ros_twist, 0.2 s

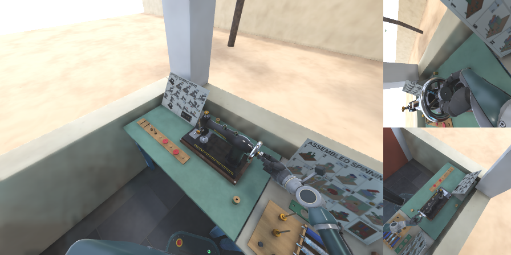R 512 -238 229, 50 86 0, 67 -39 -64, 32, tips 15 23 124, 24 71 125, 6 71 125, -10 40 60, -21 40 55. Base. Head 13 49. Camera 128 11 798, 64 15 -75, 22 -98 0

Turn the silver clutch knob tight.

twist: {linear: {x: 0.001, y: 0.000, z: -0.004}, angular: {x: 0.80, y: 1.37, z: -0.01}}
gripper: {position: 0.018}
thumb: {thumb_x: 0.000, thumb_y: 0.000, thumb_z: 0.000}
index: {index_x: 0.000, index_y: 0.000, index_z: 0.000}
middle: {middle_x: 0.000, middle_y: 0.000, middle_z: 0.000}
ring: {ring_x: 0.000, ring_y: 0.000, ring_z: -0.005}
little: {little_x: -0.002, little_y: -0.002, little_z: -0.005}
cmd_vel: {linear: {x: 0.000, y: 0.000}, angular: {z: 0.00}}
head: {pan: 0.00, tilt: 0.00}
